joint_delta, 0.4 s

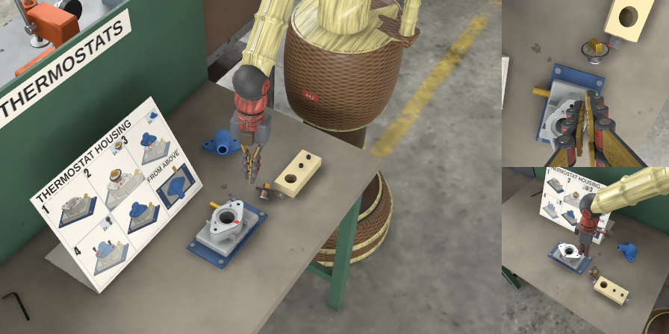R joints -9 28 23 82 3 41 -15, 691 122 154, 9 5 -99, -37 93 2, 2. Torso joints 269. Camera 1595 790 1405, -54 -40 -74, -59 81 -1

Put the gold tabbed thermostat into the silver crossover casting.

R544330635648826272355538
